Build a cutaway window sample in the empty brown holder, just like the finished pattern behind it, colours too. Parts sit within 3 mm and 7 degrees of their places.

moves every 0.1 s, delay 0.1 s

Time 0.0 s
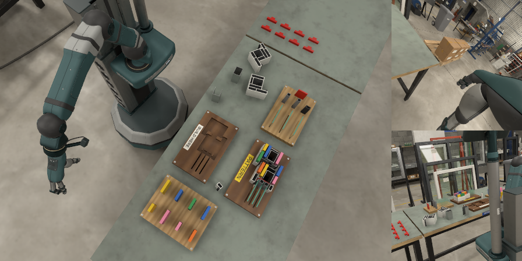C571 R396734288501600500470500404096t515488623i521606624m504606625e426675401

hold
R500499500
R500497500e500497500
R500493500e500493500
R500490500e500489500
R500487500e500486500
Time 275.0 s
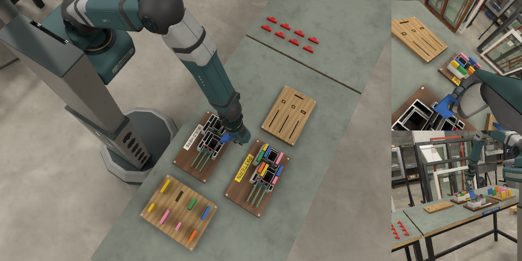C571 R544741330474594520579533448006t515534623i521555625m504556625e487611357

hold
hold
R501502500499499499500
R501503500
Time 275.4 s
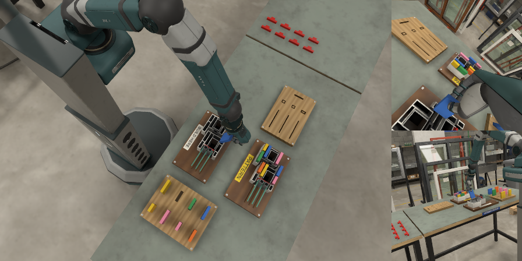C571 R544741330474595520579532449006t515534623i522555625m504556625e487611357

R501503500
R501502500
R502502500
R503501501
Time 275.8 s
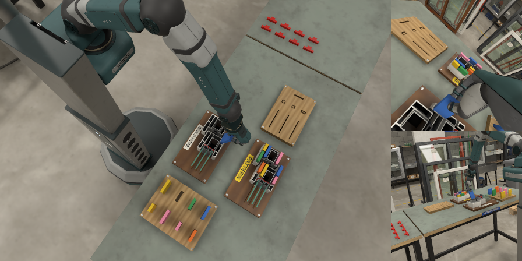C571 R545742330475595519580532449006t515534623i522555625m504556625e487612357

R503500501
R502500501499500499500
R498500502497500494500
R493499505494499489500
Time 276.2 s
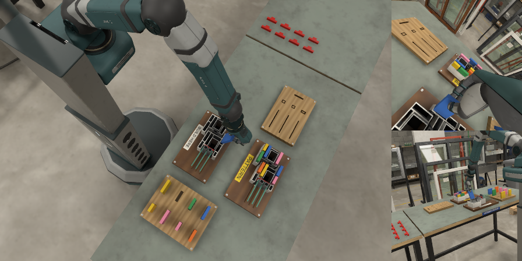C571 R546743330476596518581529449006t515534623i522555625m504556625e488613357

R489500507492499487500
R487501508492499486500
R486504508492499486500t503511497m500496498
R486506508492499487500
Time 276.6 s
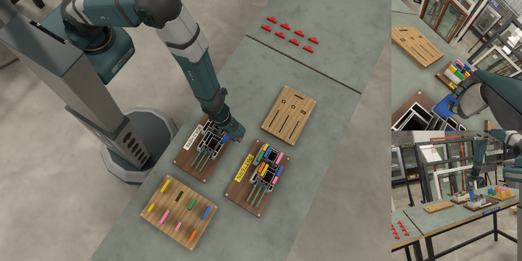C571 R542742332496600506585507448006t515534623i522555625m504556625e485608359

R490506505495499492500
R497503502
hold
hold
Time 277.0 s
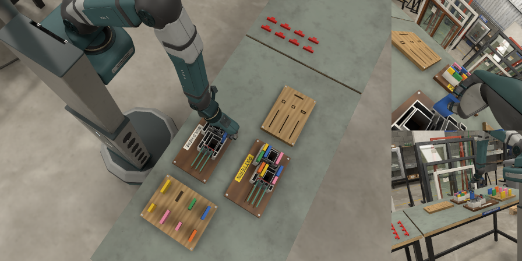C571 R539743334506600500586495449006t516534624i522555625m504556625e485608359

R500497500
R500493500501500502500
R503494496504501507500
R507498493507501511500
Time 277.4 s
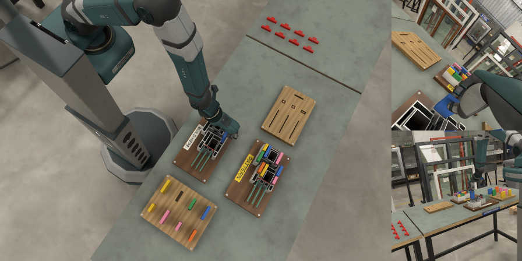C571 R539741334503600501586498448006t516534624i522555625m504556625e485607359

R508501492508501514500
R508503491508501515500
R508503491508501515500
R507503492508501513500
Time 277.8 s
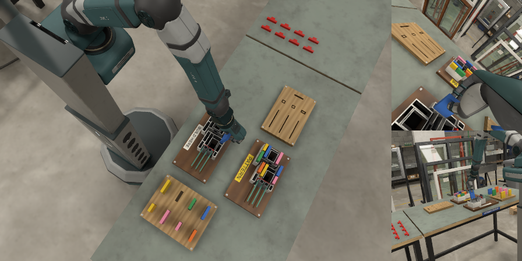C571 R542742331483598514583522448006t516534624i522555625m504556625e485608358

R505501495505501508500
hold
hold
hold
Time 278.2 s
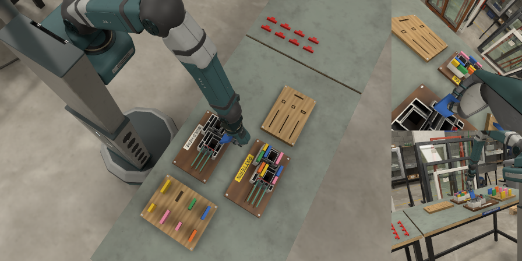C571 R543742329473594520579533449006t516534624i522555625m504556625e487612357

R498479497
R495461491499500500500
R485470477498500501500
R477489463498500502500
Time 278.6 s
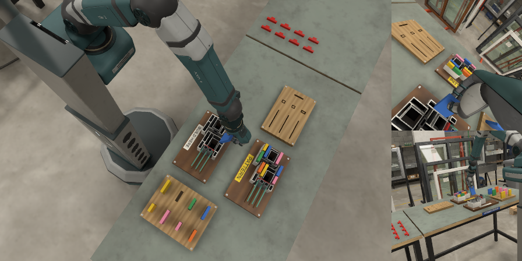C571 R542732326473595518579532449006t516534624i522555625m504556625e483606357

R475499456498500502500
R476502458498500502500
R483501474498500501500
R493500490
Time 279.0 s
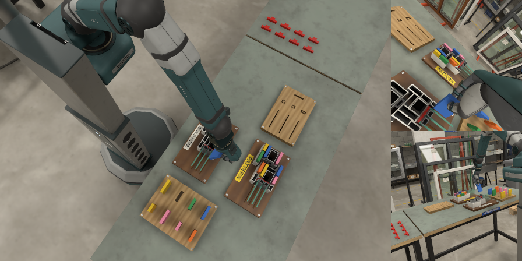C571 R531731309471594516578533447006t516534624i522555625m504556625e477605350

hold
hold
hold
Rt500511496i498491496m500497499
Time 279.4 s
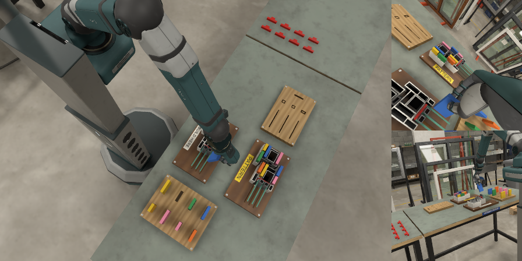C571 R530731308471594515578533447006t516534624i522555625m504556625e477605349

B504500500
B517500500
B532500501
B543500502
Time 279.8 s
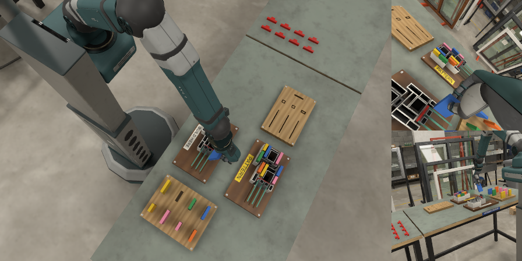C571 R532731311471594516578533447006t515534623i520554625m504556625e478605351

B546500502
B540500502
B527500502
hold
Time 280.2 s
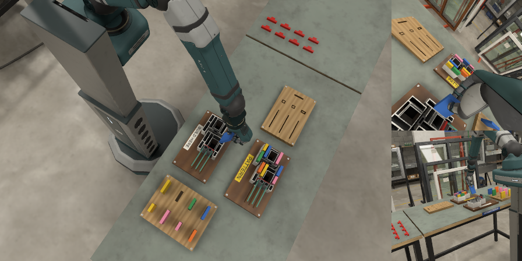C571 R543731329470594515579533448006t515534623i520554625m504556625e488605367

hold
hold
hold
hold
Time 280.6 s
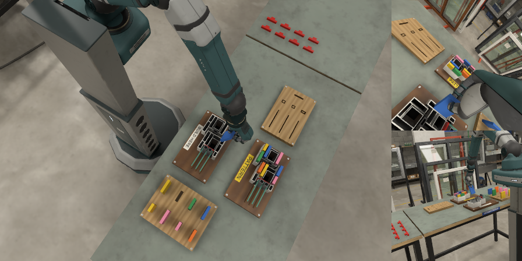C571 R543731329471594515579533448006t515534623i520554625m504556625e490605370

hold
hold
R501506501
R503513504500501499500
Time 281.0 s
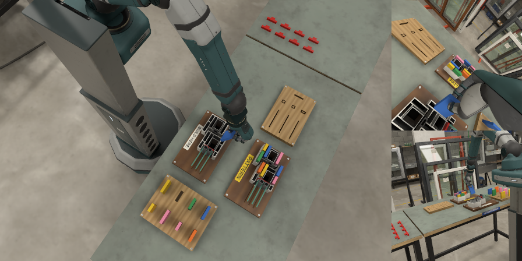C571 R544732329471594515579533448006t515534623i520554625m504556625e490605370

R502518503
R500521500
R500519500
R500515500
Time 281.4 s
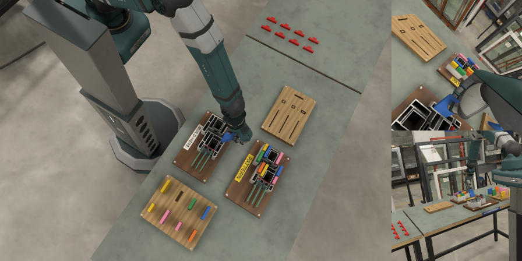C571 R544740330471595515579532447006t515534623i520554625m504556625e492610368

R500509500
R500504500
R502501500
R503500501
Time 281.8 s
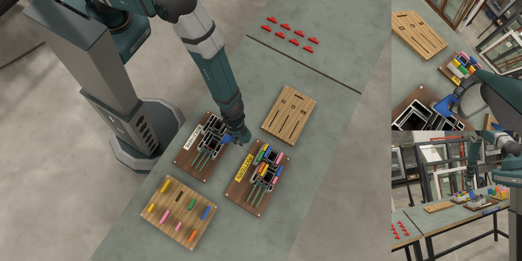C571 R545743330471595515579532447006t515534623i520554625m504556625e494613367

R503500501
R503500501500500499500
R499500503496499495500
R493499506492499490500
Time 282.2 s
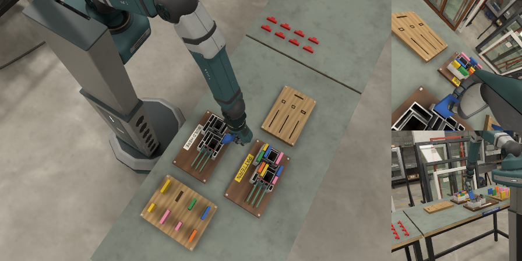C571 R546743330474596513580528447006t515534623i520554625m504556625e494613368

R490499509490499488500
R489501510490499488500
R488504509489498488500
R488505509490498489500
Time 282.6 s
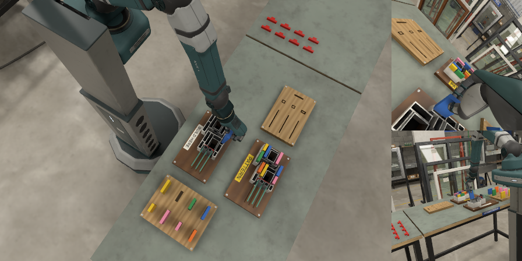C571 R543743333490600499584508446006t514534623i520554625m504556625e492609369

R492505507494499493500
hold
R499505501
hold
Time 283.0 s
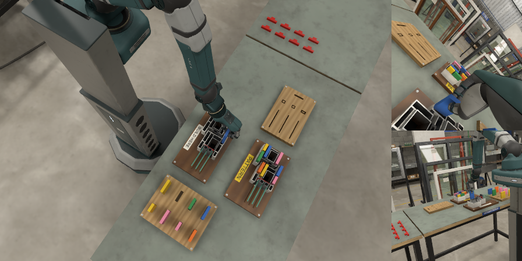C571 R541743335499600491584496447006t514534623i520554625m504556625e492608370

R499504501
R499499501t504511497i500493497
R500495500501500501500
R503496496505501505500
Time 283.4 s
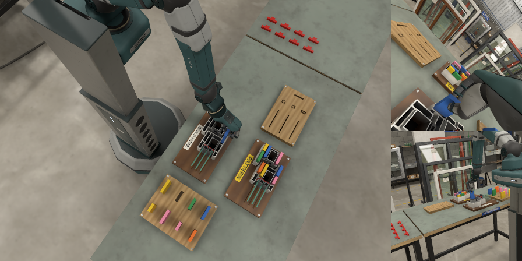C571 R541742335498600492584497447006t515534623i520555625m504556625e491607370

R505499493509502510500
R506501491511503512500
R506502490511503512500
R506503491511503512500
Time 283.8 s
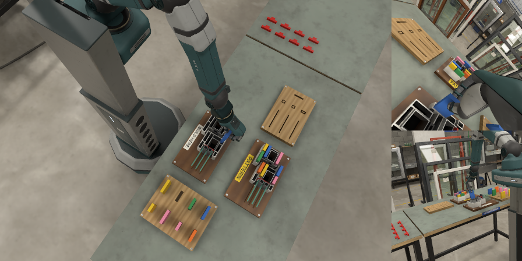C571 R542742332484599505582516445006t516534623i520555625m504556625e491608369

R505503492510503512500
R503501495506502507500
R501500498t501511497i500491497m500496499
R499500500500500500500
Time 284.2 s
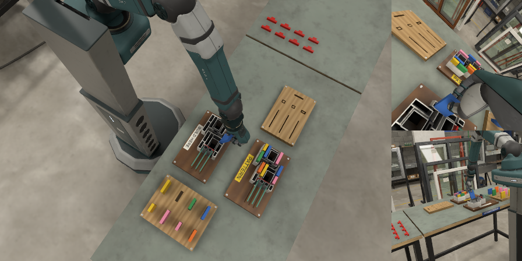C571 R543743330472594517577533445006t516534623i520555625m504555625e493613367

hold
R500497500
R500481500
R498467497500499501500
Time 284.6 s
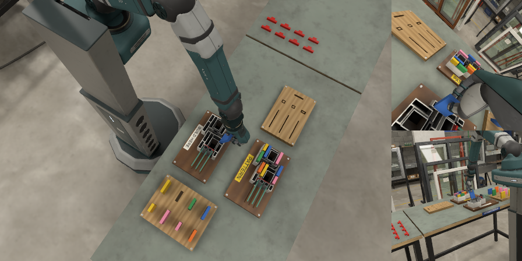C571 R543741330472594517577533445006t515533624i521554625m504555626e493612367

R492472485499496502500
R487487474499494504500
R491496479499496503500
hold
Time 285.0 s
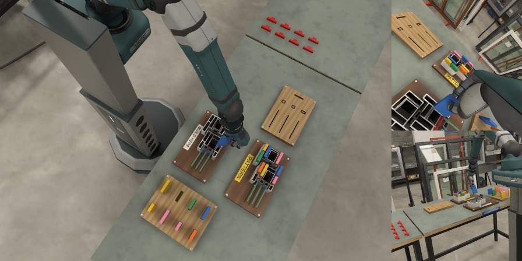C571 R539732322467593514579535449006t515533624i521554625m504555626e488607366

hold
hold
B501500500
B509500500
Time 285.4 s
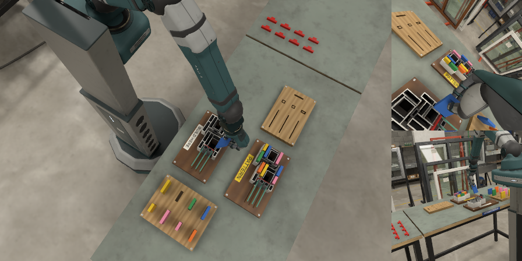C571 R539732322467594514579535449006t515533624i521554625m504555626e488607366

B521500501
B527500502
B522500502
hold
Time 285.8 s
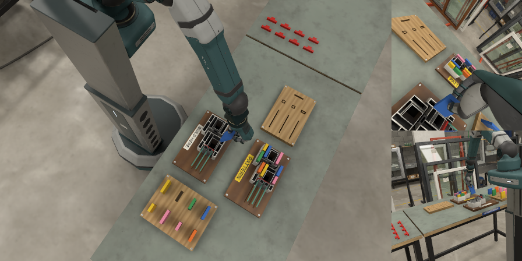C571 R544732330467593514579535449006t515533624i521554625m504555626e492607372

hold
hold
hold
hold
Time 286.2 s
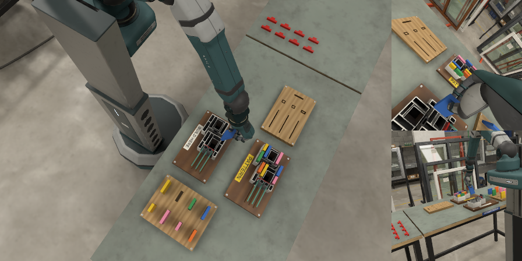C571 R544732330467594514579535449006t515533624i521554625m504555626e493607374

hold
hold
R500514499
R501526500500501499500
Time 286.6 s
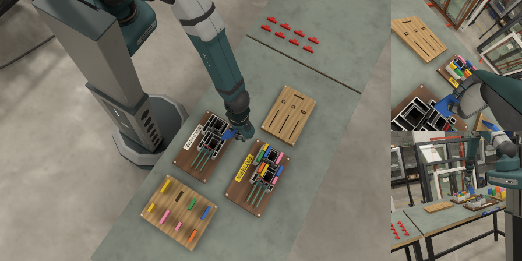C571 R545732330468594514579535449006t515533624i521554625m504555626e493607375

R501527499
R500520499
R499511500
R500505501
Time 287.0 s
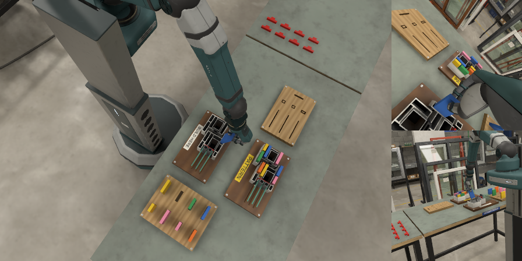C571 R545743330468594514578535449006t515533624i521554625m504555626e496614372

R502502501
R503500500
R503500500
R503500501499500499500i499493497m501496497
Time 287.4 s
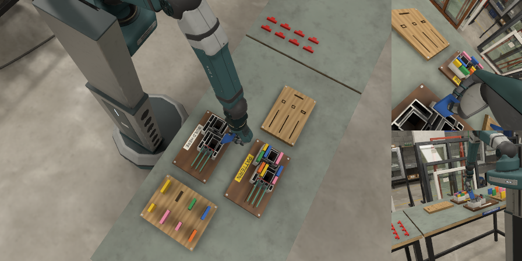C571 R546743330468594514579534449006t515533624i521554625m504555626e497615371

R499500504496500495500
R494499507491499491500
R490499509489498489500
R489501510489498488500
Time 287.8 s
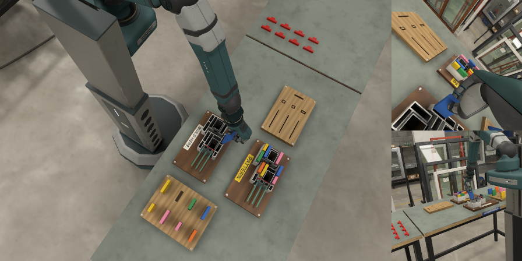C571 R544743332479598503583519447006t515533624i520554625m505555625e495611373

R489503510488498488500
R488505510489498489500
R492505507493499494500
R497505503
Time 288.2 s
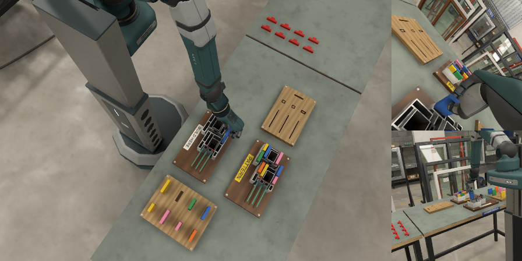C571 R541743335494599488585499448006t515533624i520554625m505555624e494609374

R500504501500500500500t501512497i500493498m500497500
hold
R499502501
R499498501
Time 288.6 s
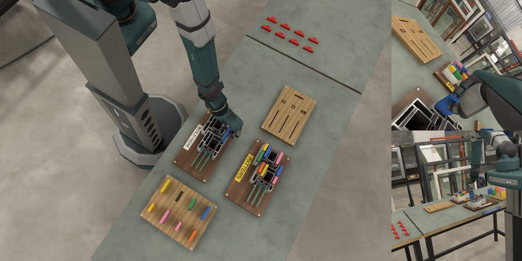C571 R541743335494599487585498448006t514534624i520555625m504555625e494609374

R500494500501500501500
R502495496505500505500
R505499493509501510500t502511496i500492497m500495497
R507501491512502512500
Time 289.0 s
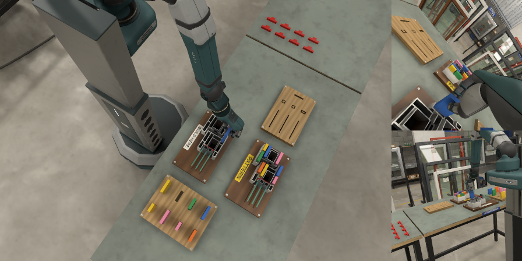C571 R541742335489599492585506447006t515534624i521555625m504556626e494607375

R507502491512502513500
R506503491512501513500
R505502492511501511500
R503501495506501507500
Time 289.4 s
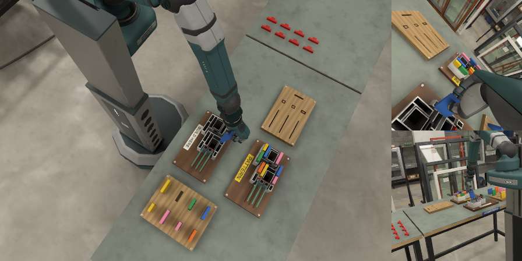C571 R543743331470595511580531449006t515534624i521555625m504555625e495611373

hold
R500500501500500500500
hold
R500500500
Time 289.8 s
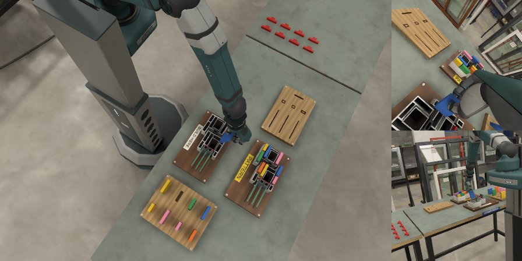C571 R544743331467593514579536450006t515534624i521555625m504555625e496614372

hold
R500500500
R502502499499501499500
R502503499
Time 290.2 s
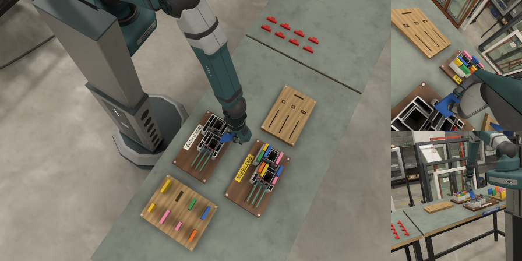C571 R544743331467593514579535449006t515534624i521555625m504555625e496614372

R501503500
R501502500
R502501500
R504500501500500500500
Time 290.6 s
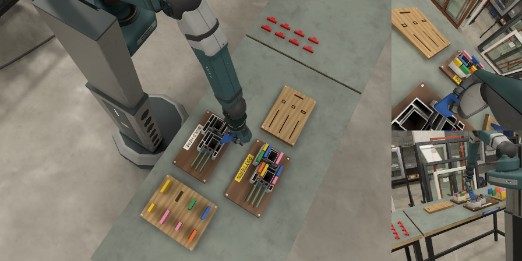C571 R545744330468594514579535449006t515534624i521555625m504555625e497615371

R504500500
R501500502497500497500
R496499505493499492500
R492499508490498490500
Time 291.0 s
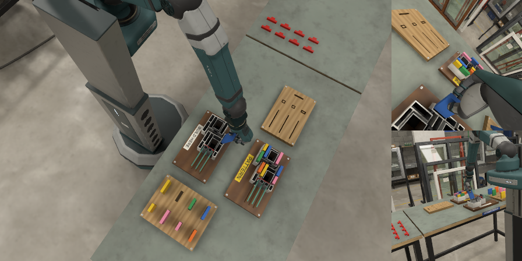C571 R546744331473596509581528448006t515534624i521555625m504555625e496613372

R490500510489498489500
R489502510489498488500m500497499
R489505510488498488500
R490506509491498491500
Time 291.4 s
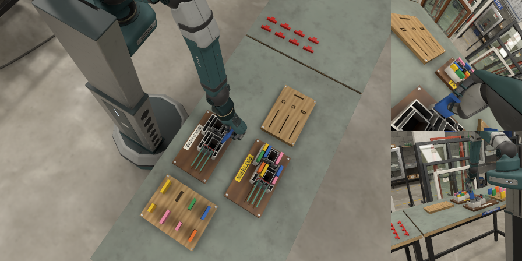C571 R543743334488599494585507447006t515534623i521554625m504555625e495609374

R495505505496499496500
hold
hold
R500497501
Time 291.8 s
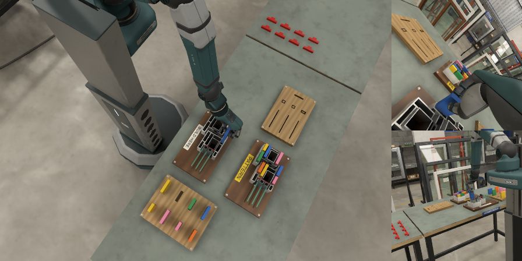C571 R541744335494599487586498448006t515534623i521554625m504555625e495609374

R500493500501500501500
R502494496505501505500
R504499493509502509500
R506502491511502511500
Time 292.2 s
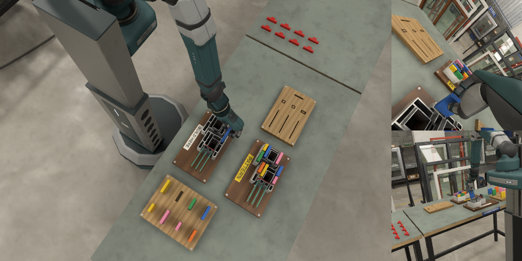C571 R541742335489599492585505447006t515534623i521555625m504555625e494608375

R507503491512502512500
R506503491512502512500
R505503492511502511500
R503501495506501507500
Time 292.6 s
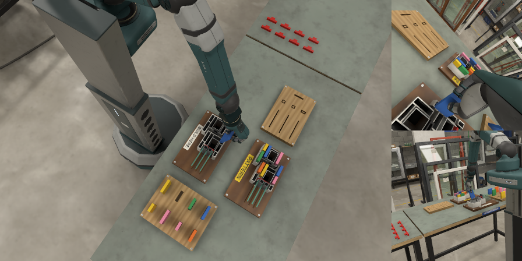C571 R543744332471595510580530448006t515534623i521555625m504555625e495612372

R501500498502500502500
hold
hold
R501501500499500499500t503511497m500496498
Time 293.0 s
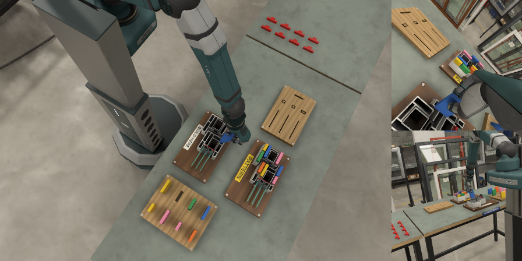C571 R544744331468594514579535449006t515534623i521555625m504555625e496614371

R502502500498499498500
R501503500498499498500
R501502500
R502501500
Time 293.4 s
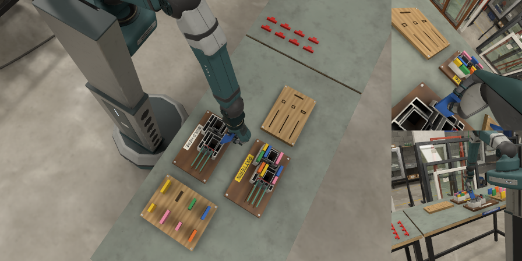C571 R544745331470595512580532449006t516534624i521555625m504555625e496614371

R503501500
R503501501
R503500501499500499500
R499499503496500495500
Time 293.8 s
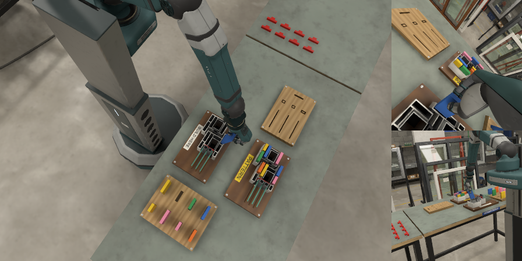C571 R546745331470595511580531449006t516534624i521555625m504555625e497615372

R495499506492499491500
R491500509489498489500
R490501510488498488500
R489504510488498488500
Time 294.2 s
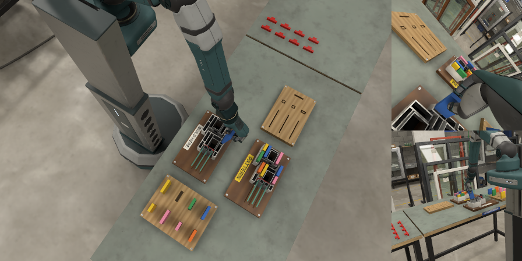C571 R544744333483599498584513447006t516534624i521555625m504555625e495611373

R489506509489498489500
R492506506493499494500
R497503503
R499502501500500500500
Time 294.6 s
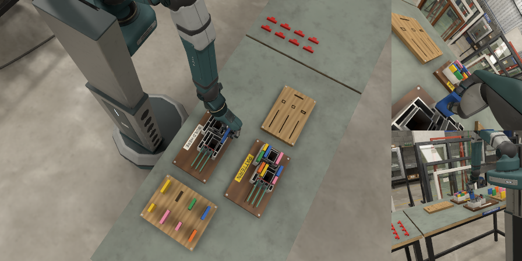C571 R541745335496599485586496448006t516534624i521555625m504555625e495610373

hold
R500501500t500511497
R500497500
R500493500501500501500
R502494497504500505500
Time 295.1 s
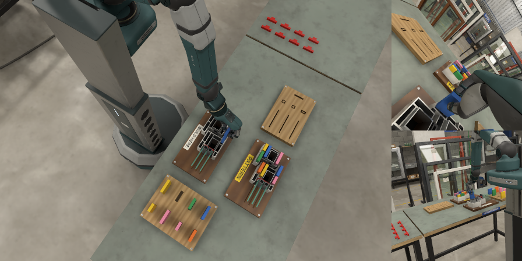C571 R541745335496599485586496448006t516534624i521555625m504555625e495610374

R504497494508500509500
R506500493511501512500
R507502493511501512500
R506502493511500512500
